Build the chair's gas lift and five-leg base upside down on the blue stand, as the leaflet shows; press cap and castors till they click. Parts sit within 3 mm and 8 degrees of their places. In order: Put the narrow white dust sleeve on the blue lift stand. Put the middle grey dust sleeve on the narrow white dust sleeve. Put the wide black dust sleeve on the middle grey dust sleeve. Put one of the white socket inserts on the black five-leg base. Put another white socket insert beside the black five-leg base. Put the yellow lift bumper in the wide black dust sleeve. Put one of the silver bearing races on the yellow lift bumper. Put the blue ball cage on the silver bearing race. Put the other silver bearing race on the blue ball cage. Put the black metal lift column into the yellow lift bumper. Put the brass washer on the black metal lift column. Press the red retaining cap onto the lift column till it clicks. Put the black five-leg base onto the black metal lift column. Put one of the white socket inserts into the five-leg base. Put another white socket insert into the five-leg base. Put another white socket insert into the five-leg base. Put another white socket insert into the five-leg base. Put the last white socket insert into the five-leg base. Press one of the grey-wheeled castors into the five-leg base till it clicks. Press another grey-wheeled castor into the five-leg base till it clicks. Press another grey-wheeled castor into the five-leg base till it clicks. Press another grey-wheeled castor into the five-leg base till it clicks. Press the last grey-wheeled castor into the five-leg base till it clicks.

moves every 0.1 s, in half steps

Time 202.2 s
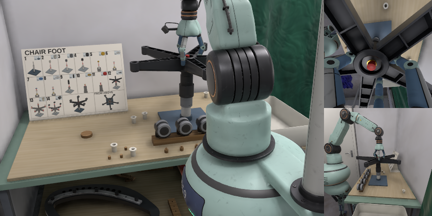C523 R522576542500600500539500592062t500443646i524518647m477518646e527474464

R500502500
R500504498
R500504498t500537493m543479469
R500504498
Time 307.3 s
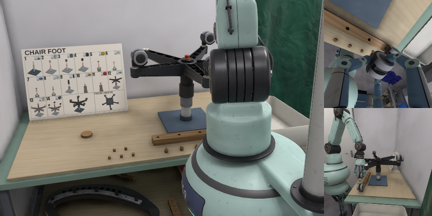C523 R560603507514599499597486522044t500473646i528515646m473515646e539470459

R526404515500500498500i471487486m529486486
R527404521
R528406525
R528408534
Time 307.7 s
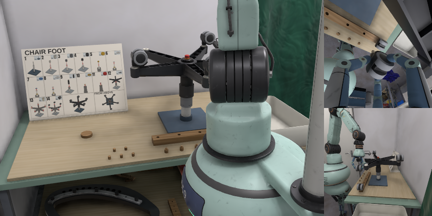C523 R566582511515599499596486522044t500473645i528515646m472515646e540464447

R529412542
R530416550500500498500
R529422554
R527434554498500498500
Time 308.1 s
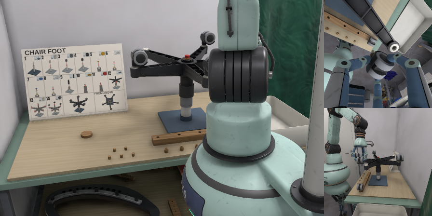C523 R573564522515599499596485523044t500473645i528515646m472515646e541463446

R525444551
R524456547
R521468540m530487486
R513490529
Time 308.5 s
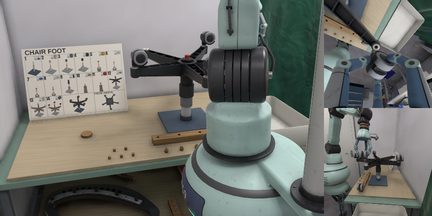C523 R578553532516599498596485523044t500473645i528515646m472515646e544467453

R507508518
R503510507
hold
R500500500
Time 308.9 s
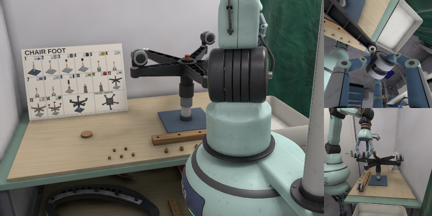C523 R579555534516599499596485522044t500473645i528515646m473515646e545468455

hold
R500500500i470487485m530487486
R501504496502498500500
R499506492506500501500
R499508494
